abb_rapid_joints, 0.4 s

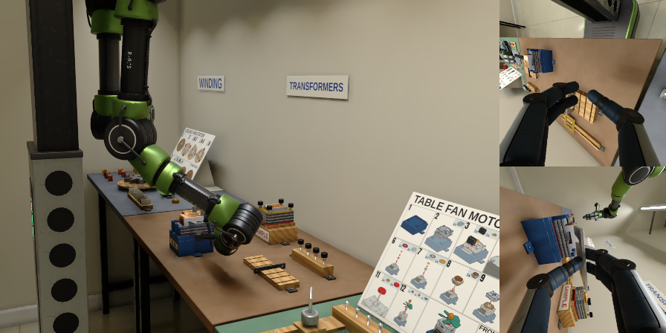R joints 37 -13 74 39 -97 -132, 273 -137 941, 3 100 4, 4 -4 100, 0, tips 0 -7 143, 12 8 146, -12 7 147. L joints 59 -10 108 0 -98 -149, 244 402 992, 0 -64 -77, 0 77 -64, 12, tips 0 16 145, 12 -14 146, -12 -14 146. Torso joints 833. Base. Camera -216 -1375 1340, 44 88 -17, 90 -44 2
T_ROB_R: MoveAbsJ [37.1,-12.9,74.2,39.3,-97.2,-132.3], vmax, fine, tool0;
T_ROB_R: g_MoveTo 0.0;
T_ROB_R: Set_thumb [0.0,-6.9,143.4];
T_ROB_R: Set_index [11.5,7.8,146.4];
T_ROB_R: Set_middle [-11.5,7.4,146.7];
T_ROB_L: MoveAbsJ [59.1,-10.0,108.0,0.2,-97.9,-148.9], vmax, fine, tool0;
T_ROB_L: g_MoveTo 12.4;
T_ROB_L: Set_thumb [0.0,15.5,145.5];
T_ROB_L: Set_index [11.5,-14.0,146.4];
T_ROB_L: Set_middle [-11.5,-13.8,146.1];
Set_torso [832.6];
Set_base [0.0,0.0,0.0];

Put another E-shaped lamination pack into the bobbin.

T_ROB_R: MoveAbsJ [32.8,-13.5,70.7,42.4,-92.2,-134.9], vmax, fine, tool0;
T_ROB_R: Set_thumb [0.0,20.1,127.4];
T_ROB_R: Set_index [11.5,-17.8,131.7];
T_ROB_R: Set_middle [-11.5,-19.6,129.7];
T_ROB_L: g_MoveTo 12.8;
T_ROB_L: Set_thumb [0.0,15.4,145.4];
T_ROB_L: Set_index [11.5,-13.6,146.4];
T_ROB_L: Set_middle [-11.5,-14.2,146.2];
